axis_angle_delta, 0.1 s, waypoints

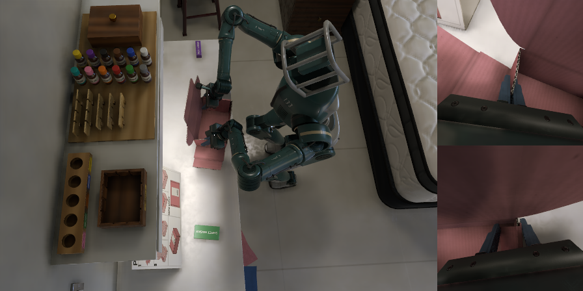R 464 -97 43, 41 -13 -90, -6 -99 11, 43. L 477 110 27, 65 0 -76, -1 -100 -1, 3. Base. Camera 459 689 1514, -3 -35 -93, -100 6 1

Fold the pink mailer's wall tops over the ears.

right position: -0.1 -1.0 -0.3; rotation: -0.61 -0.73 -0.30 4.3; gripper: 0.7
left position: 0.1 0.0 -0.2; rotation: -0.79 -0.61 0.09 0.9; gripper: 0.4
base: 0.0 0.0 0.0
